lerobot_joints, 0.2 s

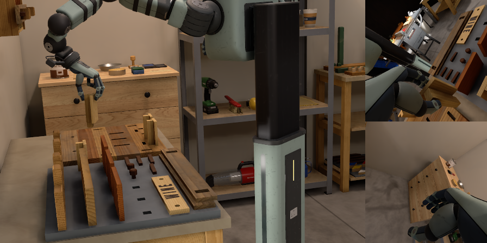R joints 149 77 34 118 52 6 -64, 469 -351 274, 0 0 -100, 98 18 0, 50, tips 13 8 105, 18 71 106, 3 71 105, -10 72 102. L joints 120 31 -63 80 -73 -67 -149, 263 521 237, 0 -1 -100, 77 64 -1, 28, tips 13 -18 105, 20 -59 105, 5 -59 105, -8 -36 48. Torso joints 831. Base. Camera -1093 1570 540, 66 -72 -23, -74 -67 -5
{"right_j1.pos": 148.5, "right_j2.pos": 77.1, "right_j3.pos": 33.5, "right_j4.pos": 118.0, "right_j5.pos": 52.4, "right_j6.pos": 6.4, "right_j7.pos": -63.6, "right_grip.pos": 62, "right_thumb_x.pos": 12.7, "right_thumb_y.pos": 8.2, "right_thumb_z.pos": 104.5, "right_index_x.pos": 17.6, "right_index_y.pos": 71.0, "right_index_z.pos": 105.7, "right_middle_x.pos": 3.4, "right_middle_y.pos": 71.0, "right_middle_z.pos": 105.3, "right_ring_x.pos": -10.4, "right_ring_y.pos": 71.5, "right_ring_z.pos": 102.2, "left_j1.pos": 120.4, "left_j2.pos": 30.7, "left_j3.pos": -63.4, "left_j4.pos": 80.3, "left_j5.pos": -72.7, "left_j6.pos": -67.1, "left_j7.pos": -149.2, "left_grip.pos": 35, "left_thumb_x.pos": 13.0, "left_thumb_y.pos": -17.8, "left_thumb_z.pos": 104.7, "left_index_x.pos": 20.1, "left_index_y.pos": -58.8, "left_index_z.pos": 105.2, "left_middle_x.pos": 5.4, "left_middle_y.pos": -58.6, "left_middle_z.pos": 105.4, "left_ring_x.pos": -8.2, "left_ring_y.pos": -35.8, "left_ring_z.pos": 47.8, "t1.pos": 830.9, "forward.pos": 0.0, "left.pos": 0.0, "turn_left.pos": 0.0}

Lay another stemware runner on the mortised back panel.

{"right_j1.pos": 148.5, "right_j2.pos": 77.1, "right_j3.pos": 33.5, "right_j4.pos": 118.0, "right_j5.pos": 52.4, "right_j6.pos": 6.4, "right_j7.pos": -63.7, "right_grip.pos": 62, "right_thumb_x.pos": 12.8, "right_thumb_y.pos": 8.1, "right_thumb_z.pos": 104.5, "right_index_x.pos": 17.6, "right_index_y.pos": 70.9, "right_index_z.pos": 105.7, "right_middle_x.pos": 3.4, "right_middle_y.pos": 70.2, "right_middle_z.pos": 105.3, "right_ring_x.pos": -10.4, "right_ring_y.pos": 71.6, "right_ring_z.pos": 102.2, "left_j1.pos": 120.4, "left_j2.pos": 30.6, "left_j3.pos": -63.4, "left_j4.pos": 80.3, "left_j5.pos": -72.7, "left_j6.pos": -67.1, "left_j7.pos": -149.2, "left_grip.pos": 16, "left_thumb_x.pos": 13.5, "left_thumb_y.pos": -25.7, "left_thumb_z.pos": 103.5, "left_index_x.pos": 19.8, "left_index_y.pos": -55.6, "left_index_z.pos": 104.5, "left_middle_x.pos": 5.3, "left_middle_y.pos": -55.1, "left_middle_z.pos": 104.3, "left_ring_x.pos": -8.2, "left_ring_y.pos": -35.3, "left_ring_z.pos": 48.4, "t1.pos": 831.0, "forward.pos": 0.0, "left.pos": 0.0, "turn_left.pos": 0.0}
